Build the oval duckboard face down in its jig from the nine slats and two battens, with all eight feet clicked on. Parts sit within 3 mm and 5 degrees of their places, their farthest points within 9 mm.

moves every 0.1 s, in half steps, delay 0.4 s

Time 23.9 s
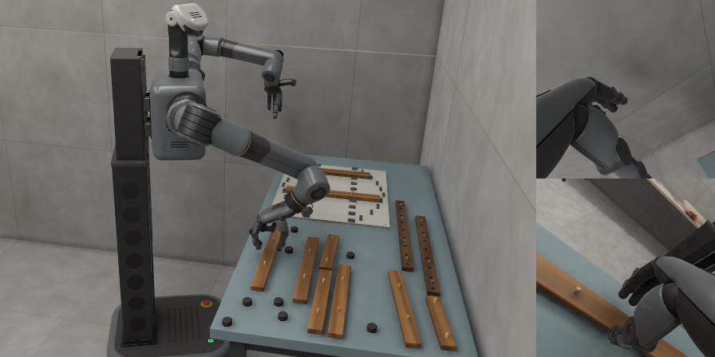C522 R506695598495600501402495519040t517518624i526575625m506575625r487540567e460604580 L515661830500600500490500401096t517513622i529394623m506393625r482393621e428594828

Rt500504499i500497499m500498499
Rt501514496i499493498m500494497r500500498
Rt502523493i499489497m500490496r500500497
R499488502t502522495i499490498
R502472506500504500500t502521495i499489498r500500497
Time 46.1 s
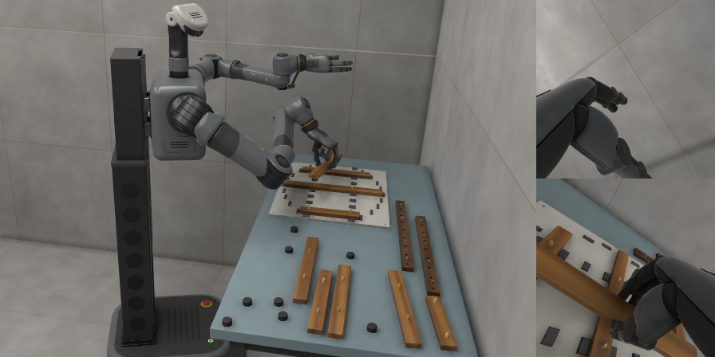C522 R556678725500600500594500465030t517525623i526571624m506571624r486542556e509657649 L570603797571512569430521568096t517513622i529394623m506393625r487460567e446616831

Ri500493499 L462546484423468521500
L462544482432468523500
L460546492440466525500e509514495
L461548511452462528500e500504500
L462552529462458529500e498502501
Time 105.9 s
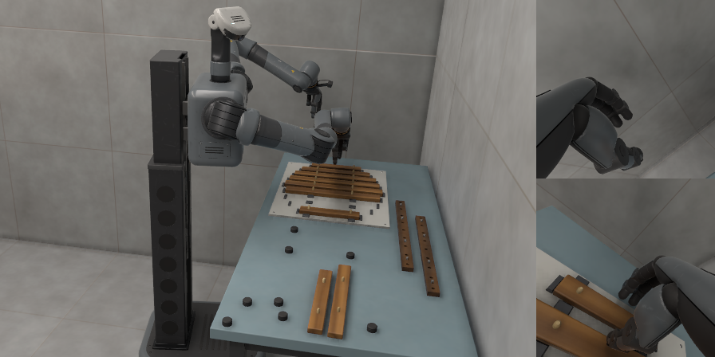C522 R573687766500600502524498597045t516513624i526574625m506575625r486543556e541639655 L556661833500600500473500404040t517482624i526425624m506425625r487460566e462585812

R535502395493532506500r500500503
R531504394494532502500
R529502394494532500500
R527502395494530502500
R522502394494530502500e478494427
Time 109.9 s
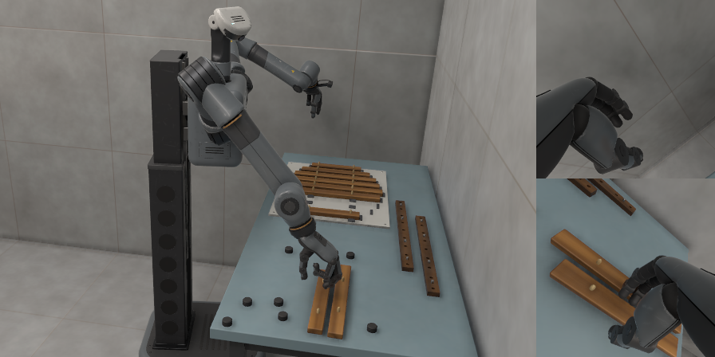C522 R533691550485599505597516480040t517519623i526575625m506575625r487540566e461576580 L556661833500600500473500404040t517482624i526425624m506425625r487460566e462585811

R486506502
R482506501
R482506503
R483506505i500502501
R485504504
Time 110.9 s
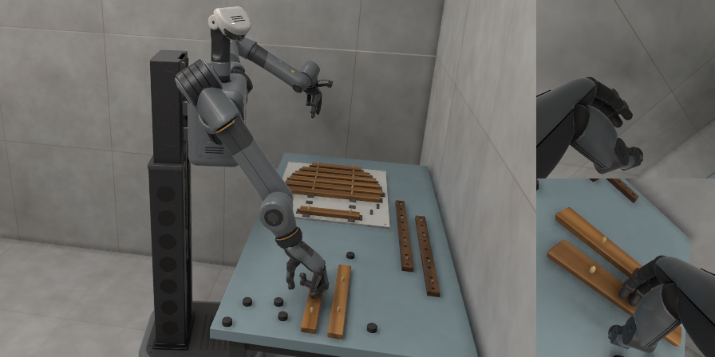C522 R526696549485599504597516481040t517519623i526575625m506575625r487540566e460576579 L556661833500600500473500404040t517482624i526425624m506425625r487460566e462585812

R524496495496500487500
R513498496498500492500
R504500499
hold
hold
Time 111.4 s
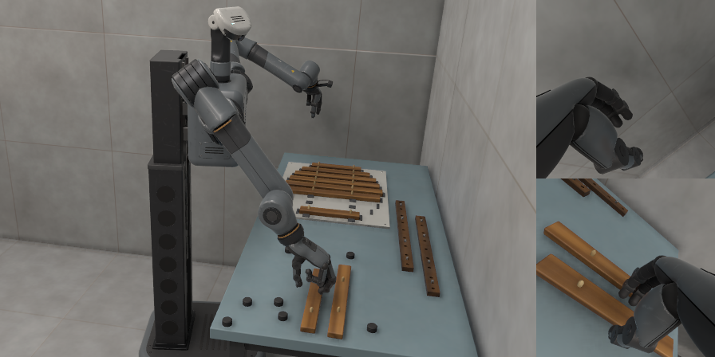C522 R532692548496600502598504480040t517519623i526575624m506575625r487540566e458577580 L556661833500600500473500404040t517482624i526425624m506425625r487460566e462585811

R501514502499500496500
R501528504498500494500
R501532502499500496500
R500528500t500502500i500498500m500497499 L500500500
R500520500t500504500i500496500m500494499
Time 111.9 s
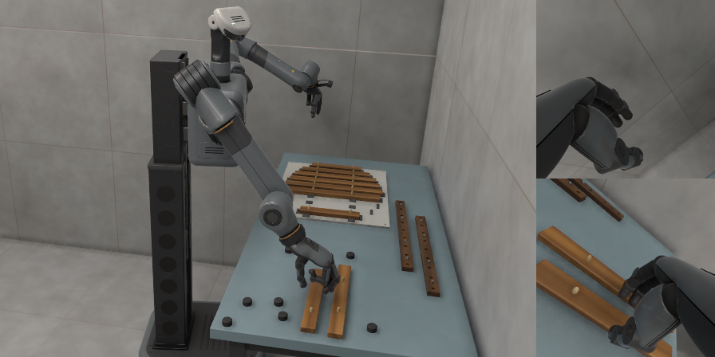C522 R534692547500600501598501480039t517519623i526575624m506575625r487540566e459577579 L556661833500600500473501404040t517482624i526425624m506425625r487460566e462585811

R500514500m500495500
R500508500t500504500i500496500m500496500
Rt500498500i500496500m500501500
Rt500504500i500499500m500498499
R498498501t501515497i500495499m500493498r500500498
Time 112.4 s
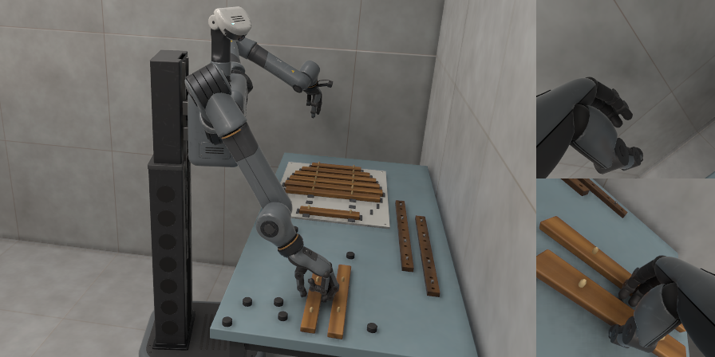C522 R534699548503600501598498480036t517520623i526573624m506573624r487540566e466578577 L556661833500600500473501404040t517482624i526425624m506425625r487460566e462585811

R500486500t502526493i499491498m500488496r500500497
R502474501t503526492i499489497m500488496
R512468505500496500500t502524493i499488497m500487496r500500497
R521466509500492500500t502521494r500500497
R525466508500490500500t502520495i499489498m500488497
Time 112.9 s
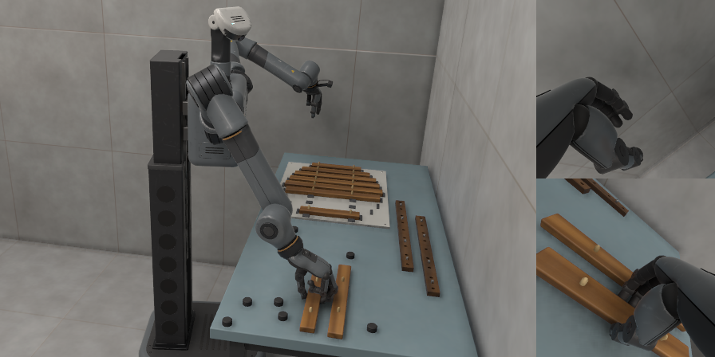C522 R534700548502600501598498480031t517523623i526570624m506570624r487540566e467578577 L556661833500600500473501404040t517482624i526425624m506425625r487460566e462585811

R527470507500490500500t502518496i499491498m500490497r500500497
R543476519502482501500t502516496i499492498
R562484528503474503500t502515496i499493498m500492497r500501497
R579488538504470501500t501514497i500494499
R584492541504466501500t501513497m500493498r500501498
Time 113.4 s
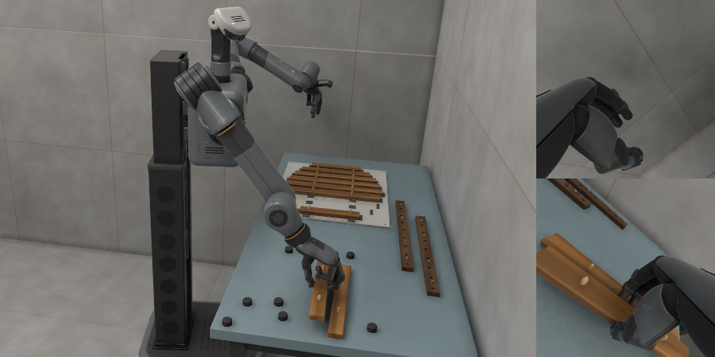C522 R539691549502600501599498486030t517524623i526570625m506570625r487540561e460578578 L556661833500600500473500404040t517482624i526425624m506425625r487460566e462585811

R588496546502462501500t501514497r500501498
R593496551502460499500
R595496559499458498500r500501499
R590496562499458498500
R585496568499458498500
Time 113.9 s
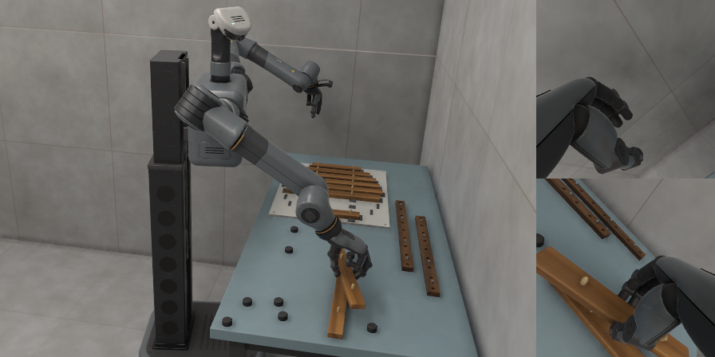C522 R557688558500600504599500513030t517523623i526570625m506570625r487541558e461589572 L556661833500600500473500404040t517482624i526425624m506425625r487460566e462585811

R581496573499458498500
R576496579501458498500
R569498585501456498500
R559498592499458496500e576522518
R548496597499460496500t501513498e569514522
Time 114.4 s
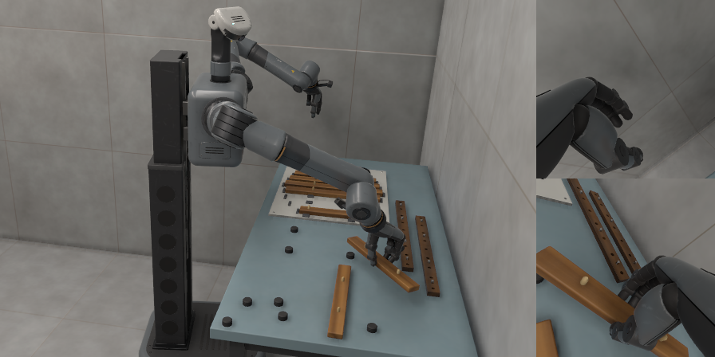C522 R582688575499600504586499551030t517523623i526570625m506570625r486543556e482598568 L556661833500600500473501404040t517482624i526425624m506425625r487460566e462585811

R535494602499460498500
R519496607499462498500
R505498607499466498500
R492498606500472500500t501512497i500495499
R478498606500476500500t501511497m500494498e520494513
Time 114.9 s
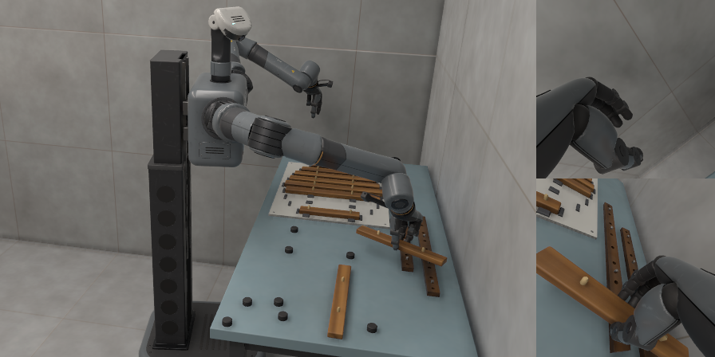C522 R598687600499600503559498581030t517523624i526570625m506570625r486543556e503605572 L556661833500600500473501404040t517482624i526425624m506425625r487460566e462585811

R467496607501478498500e515490510
R458496601501482498500e510490507
R448498597500484500500t501513498i500494499m500493498
R443498593500486500500t501514497m500492497
R440498589502490499500t501515497
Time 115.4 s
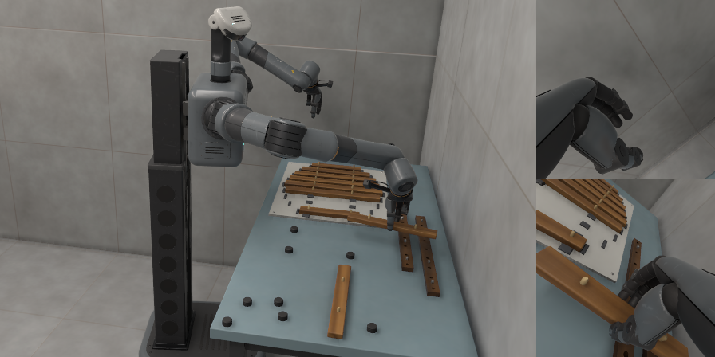C522 R596687629499600503533498594031t517523624i526570625m506570625r486543556e513607577 L556661833500600500473501404040t517482624i526425624m506425625r487460566e462585811

R435498587502492499500t501514497
R430496586500494500500m500493498e509482510
R427498582500496500500e509480510
R424502579502496499500e511488511
R428514570
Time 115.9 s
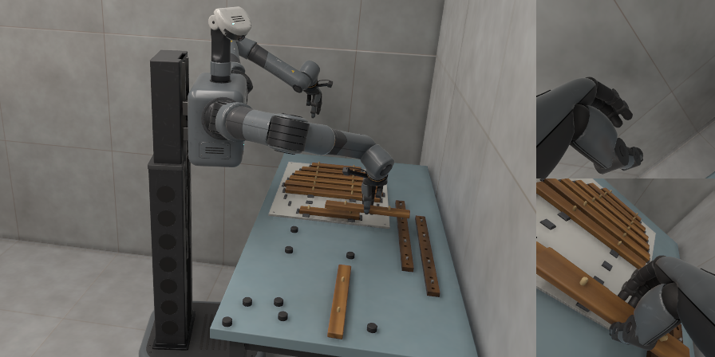C522 R581686655500600503520497598030t517523624i526570625m506569624r486543556e515605578 L556661833500600500473501404040t517482624i526425624m506425625r487460566e462585811

R438526561t501513498
R459532540
R482530517
R495520504t500512497i500495499m500494498
Rt500511497
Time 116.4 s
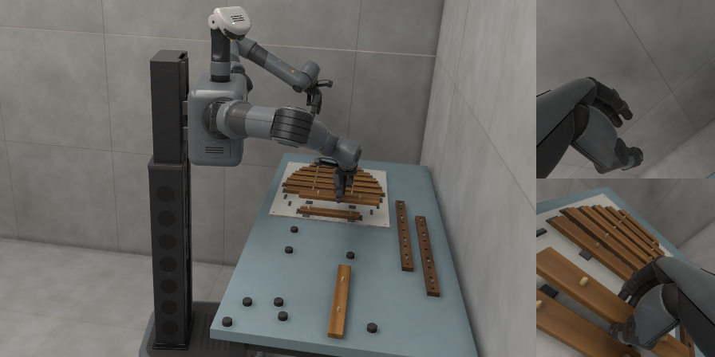C522 R562688676500600503517497599030t517523624i526570625m506570625r486543556e517601581 L556661833500600500473500404040t517482624i526425624m506425625r487460566e462584812

R499500498500500500500t500510498i500496499
R500498500t501510498
Rt501512498i500495499
R500504500501498502500t501513497m500493498
R500510500
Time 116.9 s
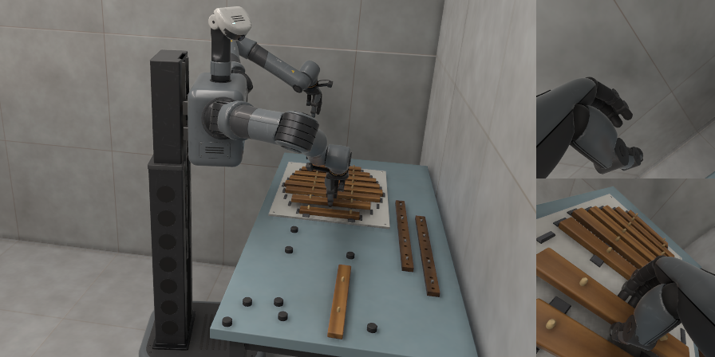C522 R558693680500600504517496599031t516523624i526570625m506570625r486543556e520605582 L556661833500600500473500404040t517482624i526425624m506425625r487460566e462584812

R500512500
R500512500
R500510500
R500510500t501510498m500494498
R501506502t500504499i500498499m500498499
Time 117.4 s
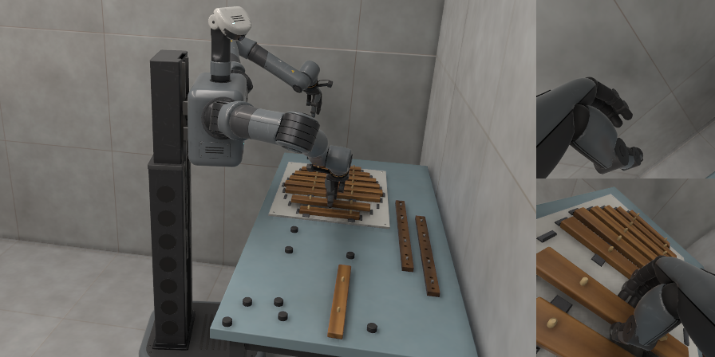C522 R558695680499600504516497599031t517523624i526570625m506570625r486543556e521605583 L556661833500600500473500404040t517482624i526425624m506425625r487460566e462584812

R501504502t500499500i500501500m500501500
Rt500499500
Rt500499500i500502500m500502500
Rt500498500i500503500m500503500
Rt500496500i500504500m500504500
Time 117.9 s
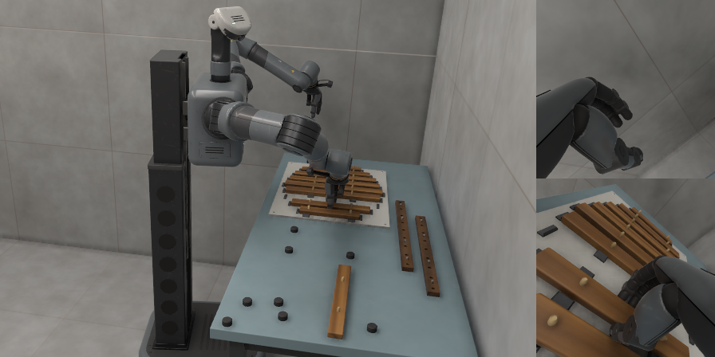C522 R558697680499600504516497599032t517522623i526570624m506570625r486543556e522607583 L556661833500600500473500404040t517482624i526425624m506425625r487460566e462584812

hold
Rt500495500
R499496498
R499490498t500495500
R499480498t500495500
R499472498
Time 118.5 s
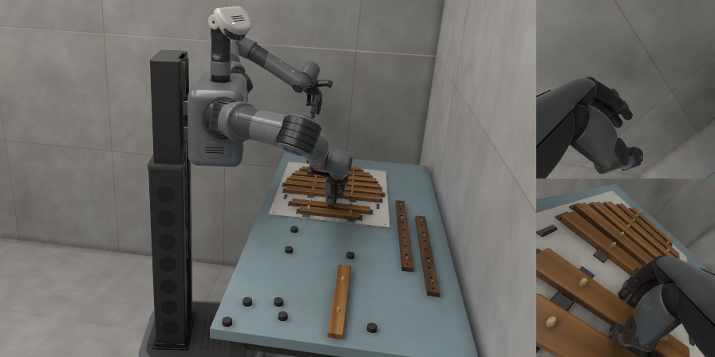C522 R558698680499600504516497599038t516520623i526574625m506574625r486543556e522607583 L556661833500600500473500404040t517482624i526425624m506425625r487460566e462584812

R507464488500504500500
R523454464498512499500t500501500r500499504e471466485
R537458438498520499500t500503500r500498506
R545476417498528499500r500497507
R550494403495532497500r500499506
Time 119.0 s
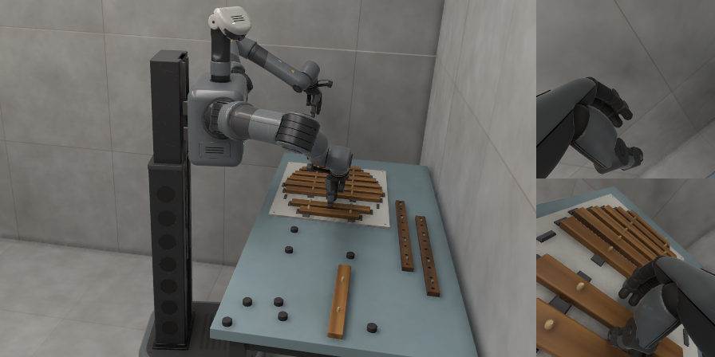C522 R558695680499600504516497599042t516517623i526575625m506575625r486543556e521605583 L556661833500600500473500404040t517482624i526425624m506425625r487460566e462584812

R547502400495534497500r500500505
R542502397498536499500
R537502394499536498500
R531504394499536498500
R526504391500538500500
